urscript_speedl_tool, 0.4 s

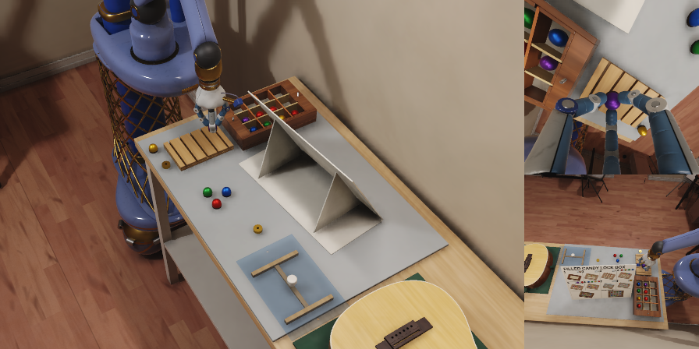R -148 1335 1438, 0 100 -1, -83 -1 -56, 20, tips 0 -17 147, 17 9 146, -16 9 146. Base. Camera 1441, 0 73 68, 100 0 0

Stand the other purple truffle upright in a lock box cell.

speedl(in_tool([-0.079, -0.226, -0.004, 0.01, 0.01, -0.52]), a=5)
rq_move(246)
set_thumb([0.000, 0.000, 0.000])
set_index([0.000, 0.000, 0.000])
set_middle([0.000, 0.000, 0.000])
set_base([0.000, 0.000, 0.000])
